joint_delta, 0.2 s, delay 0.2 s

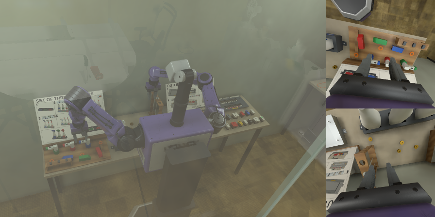R joints 108 17 67 74 -41 -94 78, 572 -66 260, 0 0 -100, -3 100 0, 34. L joints 161 38 -24 120 -38 -39 16, 370 443 173, 0 0 -100, -3 100 0, 50. Torso joints 823. Base. Camera -716 455 1361, 68 -33 -65, -34 -93 12

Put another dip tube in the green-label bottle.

R474532500416497475405500 L499501499499499501499500 B500500500
